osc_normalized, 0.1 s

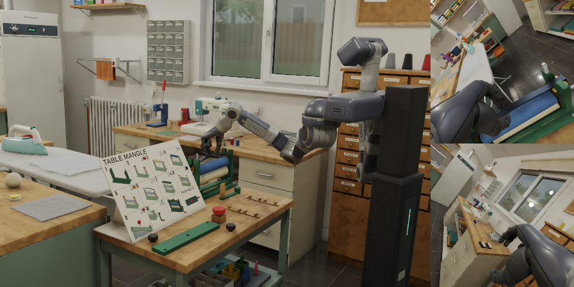R 461 -422 279, 55 -20 -81, 76 -28 59, 56, tips 15 11 125, 23 82 126, 7 82 125, -10 40 66, -22 39 60. L 608 261 174, 2 2 -100, -97 -26 -2, 18, tips 15 -31 124, 24 -64 125, 6 -64 125, -10 -42 57, -22 -41 52. Base. Camera -821 1450 644, 74 -63 -22, -64 -77 3

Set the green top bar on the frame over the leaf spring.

[0.000, 0.000, 0.000, 0.000, 0.000, 0.000, -0.17, 0.000, 0.000, 0.000, 0.000, 0.000, 0.000, 0.000, 0.000, 0.000, 0.000, 0.000, 0.000, 0.000, 0.000, 0.000, -0.005, 0.003, 0.062, 0.000, 0.000, 0.000, 0.56, -0.001, 0.004, 0.006, 0.000, 0.000, 0.000, 0.000, -0.004, 0.006, 0.000, -0.007, 0.019, 0.005, 0.008, 0.019, 0.000, 0.000, 0.000]
